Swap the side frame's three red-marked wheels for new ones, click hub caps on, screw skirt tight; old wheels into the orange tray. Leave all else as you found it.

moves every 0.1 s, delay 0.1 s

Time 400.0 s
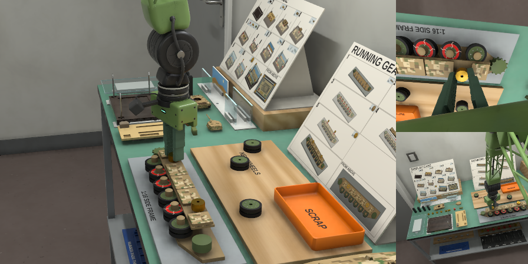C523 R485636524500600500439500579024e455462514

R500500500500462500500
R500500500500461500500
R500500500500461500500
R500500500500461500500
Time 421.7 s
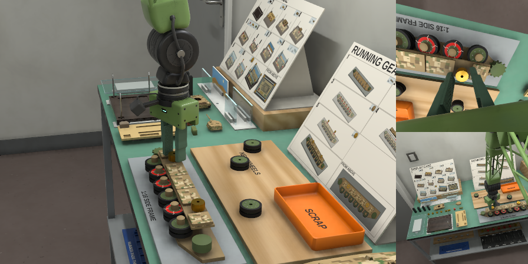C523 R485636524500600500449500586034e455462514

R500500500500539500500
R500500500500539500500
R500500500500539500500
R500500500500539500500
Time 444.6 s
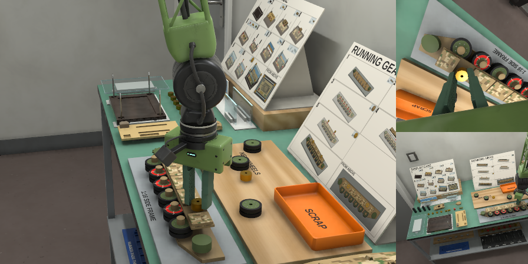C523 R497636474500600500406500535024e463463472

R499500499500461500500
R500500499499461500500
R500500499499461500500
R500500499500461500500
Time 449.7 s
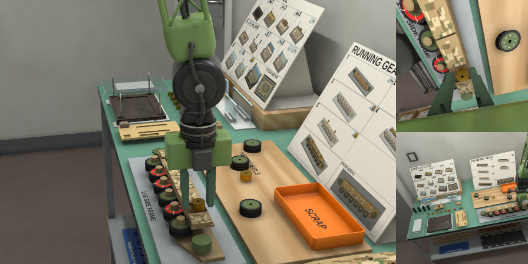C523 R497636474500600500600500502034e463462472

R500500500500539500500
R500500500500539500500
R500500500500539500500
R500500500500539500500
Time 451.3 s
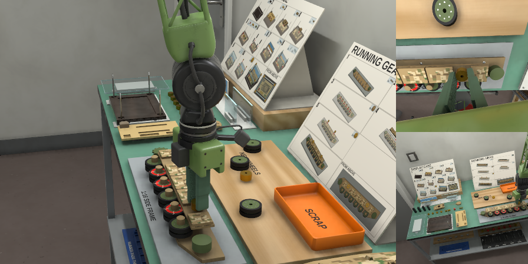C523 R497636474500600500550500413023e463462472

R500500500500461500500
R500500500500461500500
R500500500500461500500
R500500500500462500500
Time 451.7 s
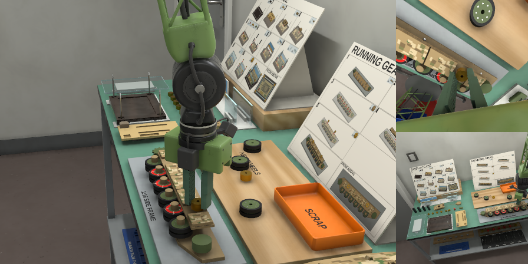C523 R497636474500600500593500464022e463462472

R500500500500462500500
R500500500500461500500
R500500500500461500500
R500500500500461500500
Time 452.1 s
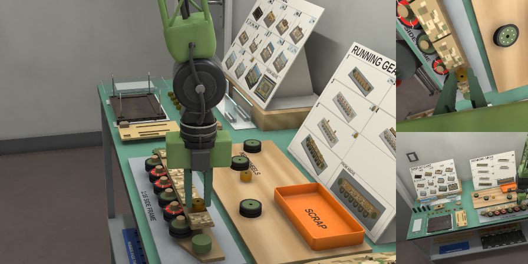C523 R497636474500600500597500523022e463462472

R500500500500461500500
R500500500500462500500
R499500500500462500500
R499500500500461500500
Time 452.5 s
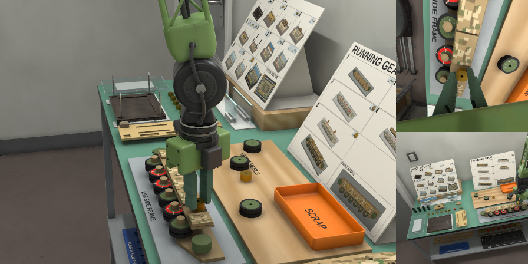C523 R497636474500600500568500573022e463462472

R499500500500461500500
R499500500500461500500
R499500500500461500500
R499500500500462500500
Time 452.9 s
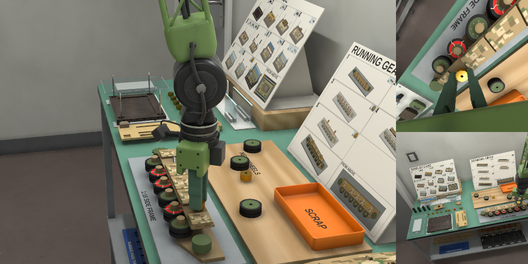C523 R497636474500600500514500599022e463462472

R499500500500462500500
R499500500500461500500
R499500500500461500500
R499500500500461500500
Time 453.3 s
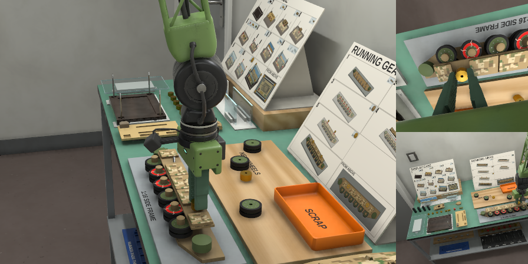C523 R497636474500600500456500590022e463462472

R499500500500462500500
R499500500500462500500
R499500500500461500500
R499500500500461500500
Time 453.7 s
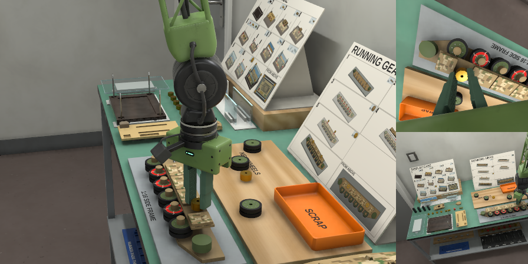C523 R497636474500600500413500550022e463462472

R499500500500461500500
R499500500500461500500
R500500500500462500500
R500500500500462500500
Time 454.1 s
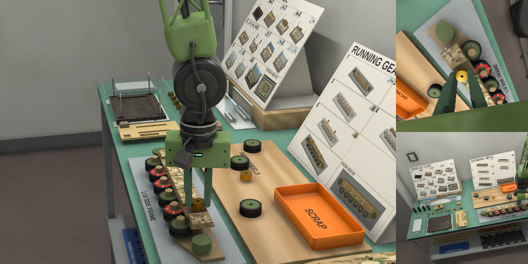C523 R497636474500600500400500492022e463462472

R500500500500461500500
R500500500500461500500
R500500500500461500500
R500500500500461500500
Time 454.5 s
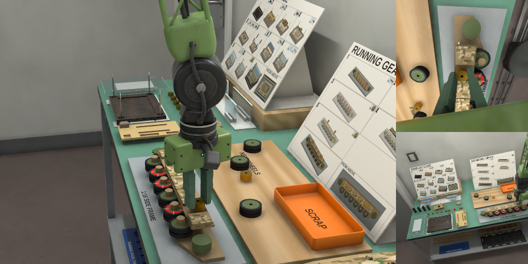C523 R497636474500600500422500437022e463462472

R500500500500462500500
R500500500500462500500
R500500500500464500500
R500500500500478500500
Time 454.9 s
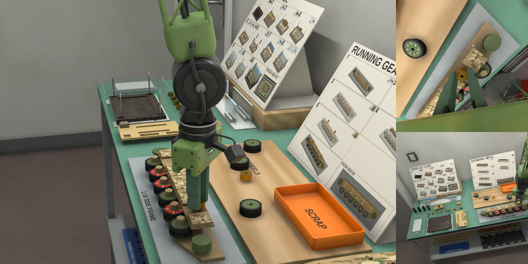C523 R497636474500600500470500405022e463462472

R500500500500492500500
hold
hold
R500500500500509500512
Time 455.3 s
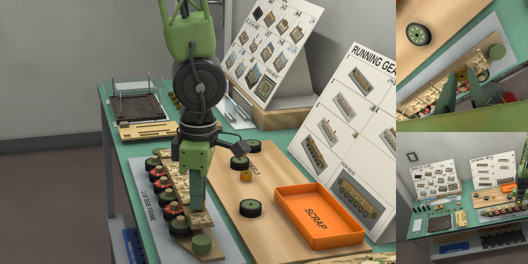C523 R497636474500600500484500401022e463462472

R500500500500519500500
R500500500500528500500
R500500500500535500500
R500500500500538500500
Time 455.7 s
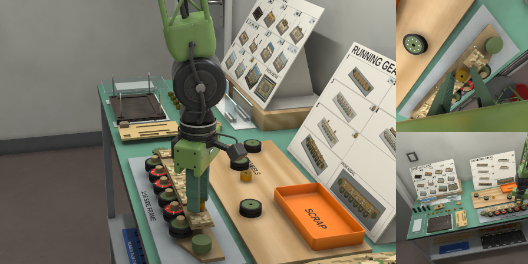C523 R497636474500600500452500412035e463462472

R500500500500539500500
R500500500500539500500
R500500500500538500500
R500500500500538500500
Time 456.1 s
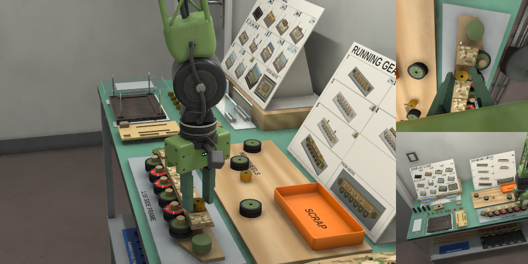C523 R497636474500600500414500448035e463462472

R500500500500539500500
R500500500500539500500
R500500500500539500500
R500500500500539500500
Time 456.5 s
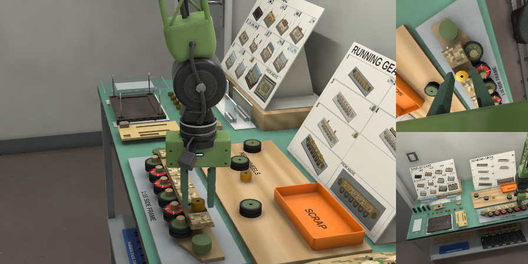C523 R497636474500600500401500513035e463462472

R500500500500539500500
R500500500500539500500
R500500500500538500500
R500500500500538500500
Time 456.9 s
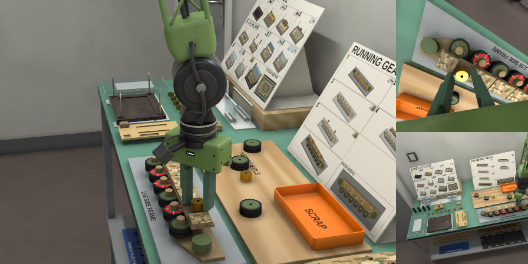C523 R497636474500600500421500561035e463462472

R500500500500539500500
R500500500500539500500
R500500500500539500500
R500500500500539500500
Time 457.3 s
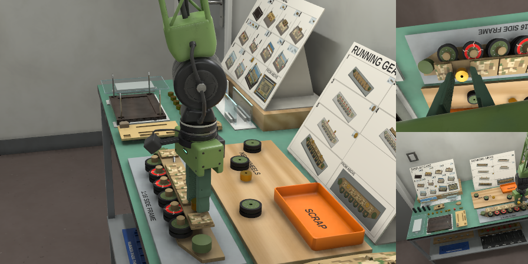C523 R497636474500600500476500597035e463462472

R500500500500539500500
R500500500500539500500
R500500500500538500500
R500500500500538500500
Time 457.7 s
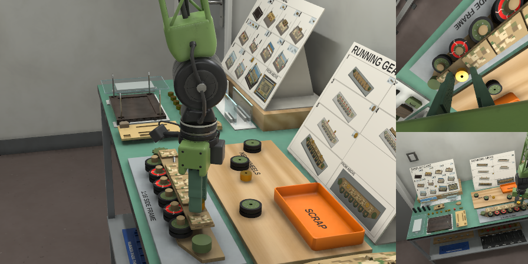C523 R497636474500600500536500593035e463462472

R500500500500539500500
R500500500500539499500
R500500500500539499500
R500500500500539500500
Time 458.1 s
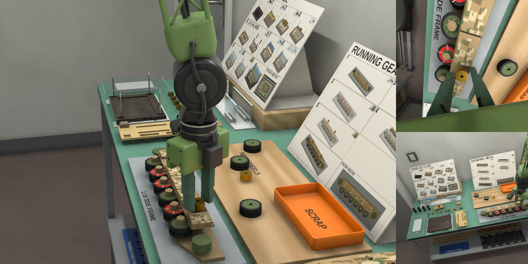C523 R497636474500600500582500557035e463462472

R500500500500539500500
R500500500500538500500
R500500500500538500500
R500500500500539500500
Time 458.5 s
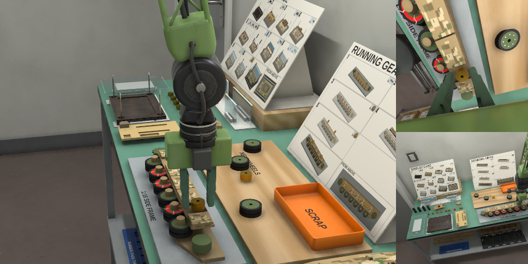C523 R497636474500600500600500508035e463462472

R500500500500539500500
R500500500500539500500
R500500500500539500500
R500500500500539500500
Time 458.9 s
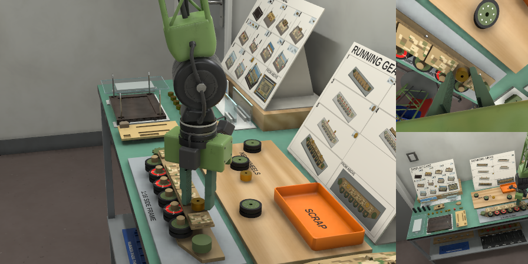C523 R497636474500600500583500444035e463462472

R500500500500538500500
R500500500500538500500
R500500500500536500500
R500500500500523500500
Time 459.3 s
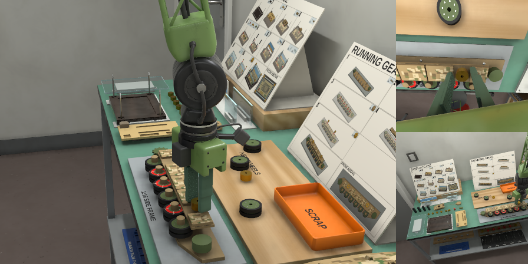C523 R497636474500600500538500407035e463462472

hold
hold
hold
R500500500500491500466
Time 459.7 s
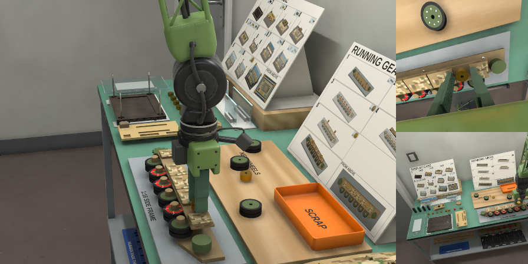C523 R497636474500600500525500403035e463462472

R500500500500482500500
R500500500500473500500
R500500500500465500500
R500500500500461500500
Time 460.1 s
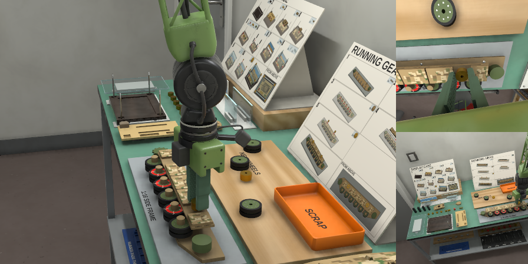C523 R497636474500600500555500416024e463462472

R500500500500461500500
R500500500500461500500
R500500500500461500500
R500500500500461500500
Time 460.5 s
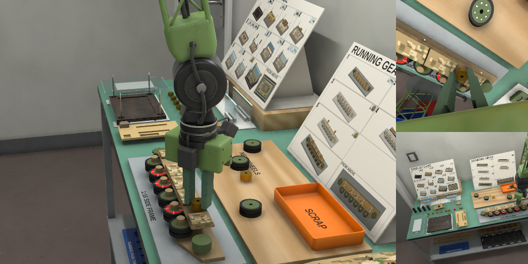C523 R497636474500600500593500462024e463462472

R500500500500461500500
R500500500500461500500
R500500500500461500500
R500500500500461500500
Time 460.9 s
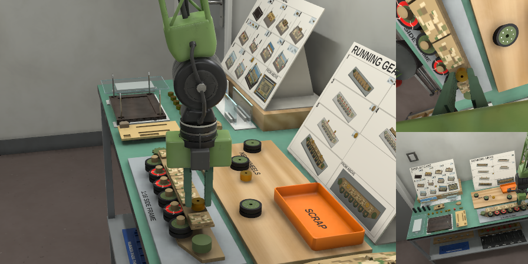C523 R497636474500600500598500521024e463462472

R500500500500461500500
R500500500500461500500
R500500500500461500500
R500500500500461500500
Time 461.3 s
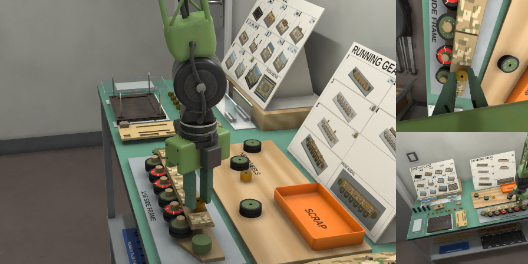C523 R497636474500600500568500573024e463462472

R500500500500462500500
R500500500500462500500
R500500500500461500500
R500500500500461500500
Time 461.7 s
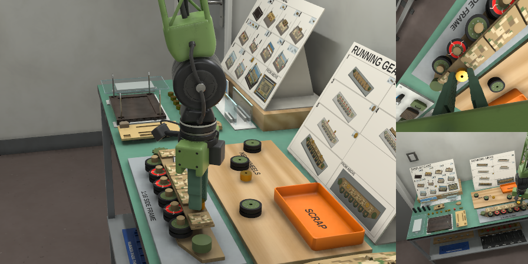C523 R497636474500600500516500599024e463462472

R500500500500461500500
R500500500500461500500
R500500500500461500500
R500500500500461500500
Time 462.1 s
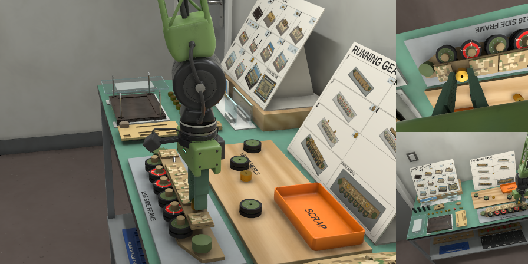C523 R497636474500600500457500590024e463462472

R500500500500461500500
R499500500500461500500
R499500500500461500500
R499500500500461501500
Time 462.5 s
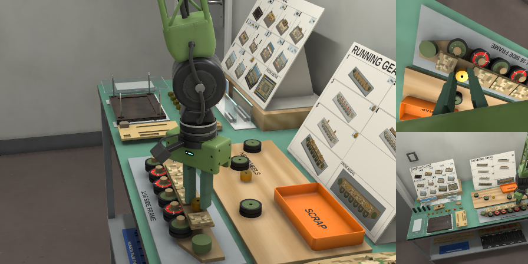C523 R497636474500600500413500550024e463462472

R500500500500461501500
R500500500500461500500
R500500500500461500500
R500500500500461500500
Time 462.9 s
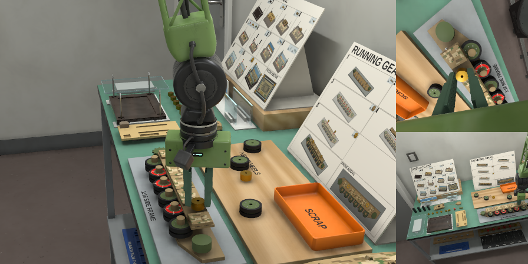C523 R497636474500600500400500492024e463462472

R500500500500462500500
R500500500500462500500
R500500500500461500500
R500500500500461500500
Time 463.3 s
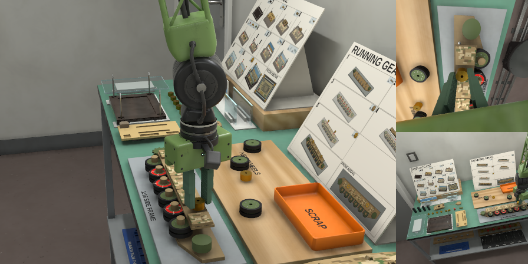C523 R497636474500600500418500443024e463462472

R500500500500461500500
R500500500500461500500
R500500500500464500500
R500500500500478500500
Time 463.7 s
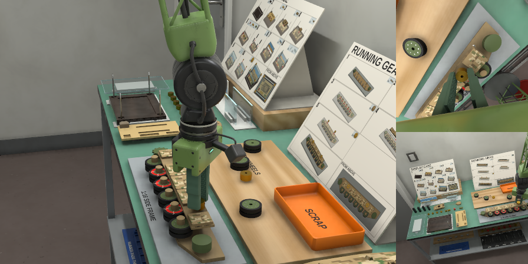C523 R497636474500600500471500404024e463462472

R500500500500492500500
hold
hold
R500500500500509500510
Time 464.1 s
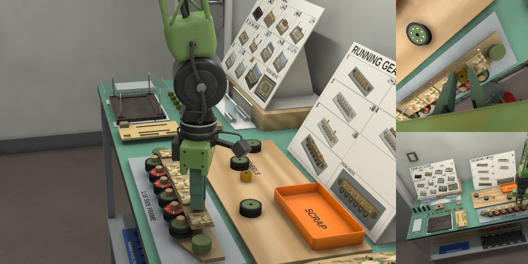C523 R497636474500600500484500401024e463462472

R500500500500519500500
R500500500500528500500
R500500500500535500500
R500500500500538500500
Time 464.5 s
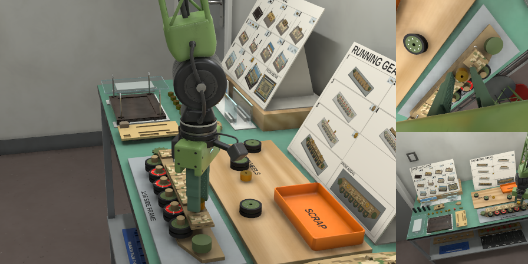C523 R497636474500600500453500412034e463462472

R500500500500539500500
R500500500500539500500
R500500500500539500500
R500500500500538500500
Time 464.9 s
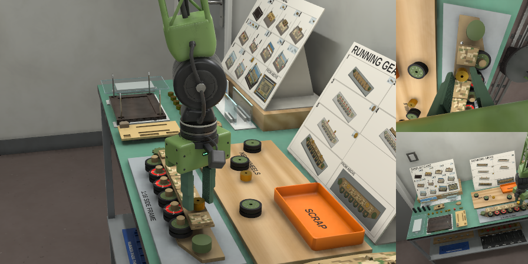C523 R497636474500600500411500454034e463462472

R500500500500538500500
R500500500500539500500
R500500500500539500500
R500500500500539500500
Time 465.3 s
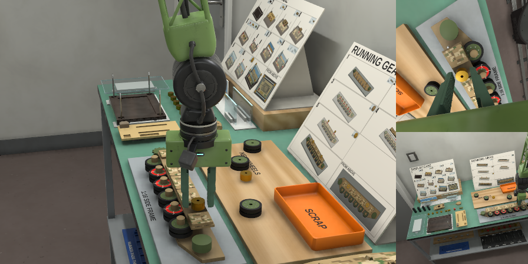C523 R497636474500600500401500512034e463462472

R500500500500539500500
R500500500500539500500
R500500500500539500500
R500500500500538500500
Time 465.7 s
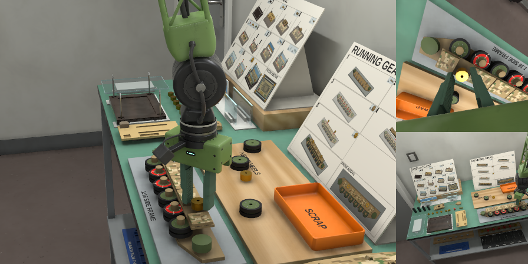C523 R497636474500600500425500566034e463462472

R500500500500538500500
R500500500500539500500
R500500500500539500500
R500500500500539500500
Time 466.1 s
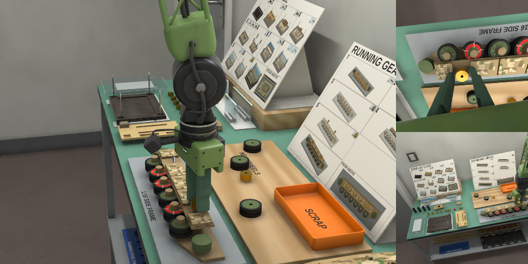C523 R497636474500600500475500597034e463462472

R500500500500539500500
R500500500500539500500
R500500500500538500500
R500500500500538500500
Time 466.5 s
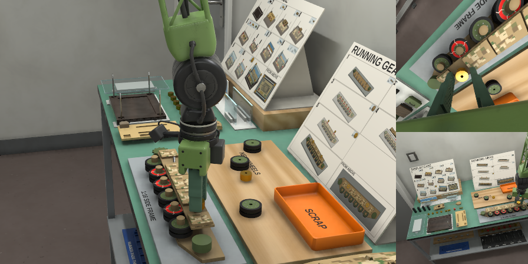C523 R497636474500600500528500596034e463462472

R500500500500539500500
R500500500500539500500
R500500500500539500500
R500500500500539500500
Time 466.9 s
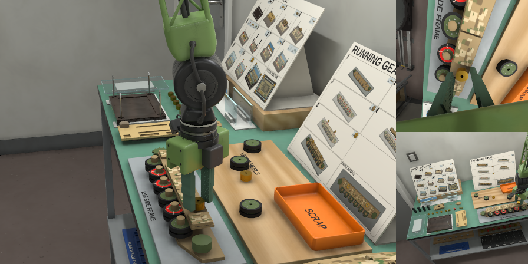C523 R497636474500600500582500558034e463462472

R500500500500539500500
R500500500500539500500
R500500500500538499500
R500500500500538499500
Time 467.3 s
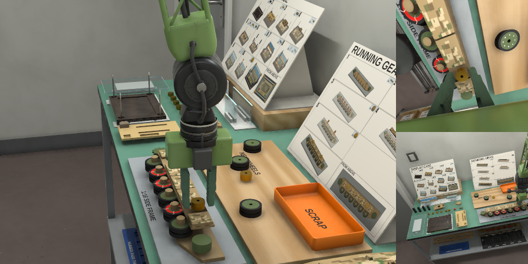C523 R497636474500600500600500501034e463462472

R499500500500539500500
R500500500500539500500
R500500500500539500500
R500500500500539500500
